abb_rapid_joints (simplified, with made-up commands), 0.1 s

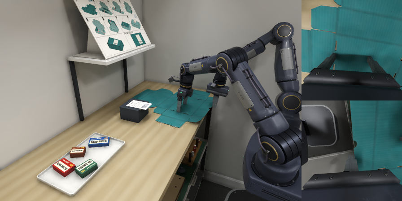R joints -7 20 13 113 -30 55 -55, 402 -142 20, 7 0 -100, 100 5 7, 0. L joints -34 54 -8 67 -17 65 43, 555 -34 16, 11 2 -99, 13 -99 0, 101. Torso joints 372. Base. Camera 108 912 528, 52 -74 -42, -82 -57 -1
T_ROB_R: MoveAbsJ [-6.7,19.6,13.0,112.8,-30.2,55.2,-55.4], v10, fine, tool0;
T_ROB_R: g_MoveTo 0.0;
T_ROB_L: MoveAbsJ [-34.0,53.8,-8.0,66.5,-16.5,65.3,43.2], v10, fine, tool0;
T_ROB_L: g_MoveTo 100.6;
Set_torso [372.5];
Set_base [0.0,0.0,0.0];

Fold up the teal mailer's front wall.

T_ROB_R: MoveAbsJ [-8.8,14.1,12.2,118.7,-36.7,46.7,-49.4], v300, fine, tool0;
T_ROB_R: g_MoveTo 0.3;
T_ROB_L: MoveAbsJ [-33.3,54.5,-7.9,67.8,-16.4,63.4,43.1], v100, fine, tool0;
T_ROB_L: g_MoveTo 101.0;
Set_torso [371.5];
Set_base [0.2,0.0,0.0];
